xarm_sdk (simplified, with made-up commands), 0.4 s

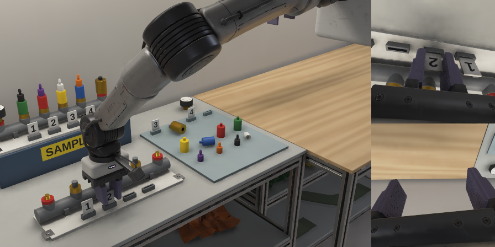R 380 -202 1057, 0 0 -100, 0 100 0, 94. L 326 602 806, 0 0 -100, 17 99 0, 25. Base. Camera -408 1152 1428, 60 -67 -44, -75 -66 -1
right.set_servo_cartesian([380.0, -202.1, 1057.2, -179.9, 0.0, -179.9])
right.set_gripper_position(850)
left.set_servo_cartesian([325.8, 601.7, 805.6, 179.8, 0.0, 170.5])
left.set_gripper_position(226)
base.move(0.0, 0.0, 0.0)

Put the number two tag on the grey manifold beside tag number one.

right.set_servo_cartesian([379.9, -202.3, 1057.3, -179.9, 0.0, -179.9])
left.set_servo_cartesian([325.7, 601.7, 805.6, 179.9, 0.0, 170.5])
left.set_gripper_position(379)
base.move(0.0, -0.1, 0.0)
